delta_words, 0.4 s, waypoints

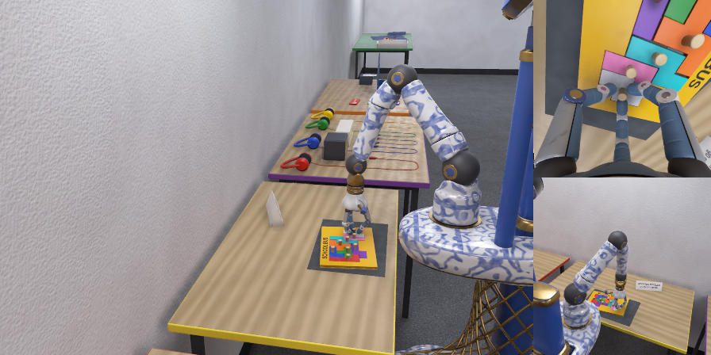R 292 869 1691, 0 100 -1, -95 0 33, 19, tips 0 -18 146, 15 9 145, -15 8 145. Base. Camera 899, -1 36 93, 100 3 0

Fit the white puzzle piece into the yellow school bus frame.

R right 1 up 15 open 5t500499500i502501500m498502501 B500500500
